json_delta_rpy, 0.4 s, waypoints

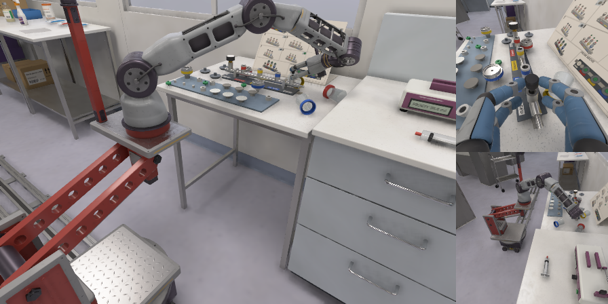R 890 -302 953, 21 84 -50, 97 -24 0, 19, tips 18 -17 146, 18 18 148, -18 25 147, -18 -25 147. Base. Camera -240 -769 1316, 67 50 -55, 60 -80 0

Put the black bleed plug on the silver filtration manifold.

{"arm": {"position": {"x": 1.6, "y": 3.3, "z": -0.2}, "rotation": {"roll": 2.9, "pitch": -2.1, "yaw": 0.0}, "grip": 0.03, "thumb": {"thumb_x": 0.0, "thumb_y": 6.3, "thumb_z": -2.2}, "index": {"index_x": 0.0, "index_y": -8.2, "index_z": -2.5}, "middle": {"middle_x": 0.0, "middle_y": 0.3, "middle_z": 0.1}, "ring": {"ring_x": 0.0, "ring_y": -0.3, "ring_z": 0.1}}, "base": {"forward": 0.0, "left": 0.1, "turn_left": 0.0}}
